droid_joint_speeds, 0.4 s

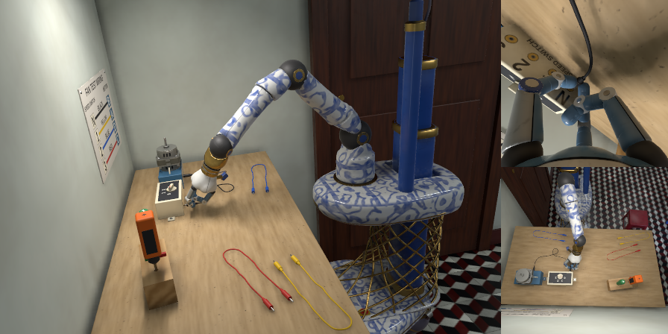R joints -8 37 8 93 -46 33 -48, 668 67 29, 48 -21 -85, -6 96 -27, 12, tips 0 -21 137, -18 -10 95, 0 -1 140. Torso joints 413. Base. Camera 600 1304 664, -11 -92 -39, -98 16 -10

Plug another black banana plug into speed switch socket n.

[0.00, 0.06, -0.01, -0.09, -0.02, -0.02, -0.02, 0.89, 0.000, 0.000, 0.000, 0.000, 0.000, 0.000, 0.000, 0.000, 0.000, 0.000, 0.000, 0.000, 0.000]
